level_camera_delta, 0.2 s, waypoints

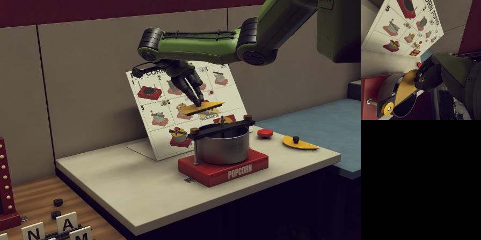R 32 320 1292, 53 84 -10, 18 0 98, 13, tips 15 29 124, 24 58 126, 6 56 125, -10 43 56. Base. Camera 528, -1 28 96, 100 5 0

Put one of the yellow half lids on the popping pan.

R521509506501515498487t500512497i499495498m500493497r500499500 B500500500
